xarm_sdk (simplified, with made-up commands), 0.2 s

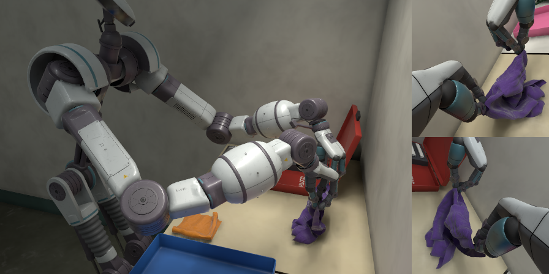R 822 -37 181, 0 0 -100, 78 62 0, 0, tips 20 50 154, 30 62 155, 6 63 155. L 844 151 180, -1 0 -100, -79 61 1, 0, tips 21 -53 152, 30 -69 155, 6 -66 153. Base. Camera 805 -1062 802, -31 87 -38, 94 33 0
right.set_servo_cartesian([821.7, -37.4, 181.3, -179.9, -0.1, 128.7])
right.set_gripper_position(0)
right.move_thumb(19.6, 49.8, 153.6)
right.move_index(29.6, 61.9, 154.6)
right.move_middle(6.0, 62.8, 154.6)
left.set_servo_cartesian([844.0, 151.1, 179.8, 179.7, -0.4, -127.6])
left.set_gripper_position(0)
left.move_thumb(20.8, -52.6, 151.8)
left.move_index(30.4, -69.2, 154.8)
left.move_middle(5.6, -66.5, 153.0)
base.move(0.0, 0.0, 0.0)

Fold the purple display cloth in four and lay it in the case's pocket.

right.set_servo_cartesian([821.2, -37.5, 182.8, -179.9, -0.1, 128.7])
right.move_thumb(23.4, 69.6, 145.9)
right.move_index(28.9, 49.5, 150.1)
right.move_middle(5.8, 56.9, 152.1)
left.set_servo_cartesian([843.5, 151.1, 181.3, 179.7, -0.4, -127.3])
left.move_thumb(22.8, -65.7, 146.6)
left.move_index(29.5, -56.4, 149.9)
left.move_middle(5.8, -64.2, 152.0)
base.move(0.1, 0.0, 0.0)
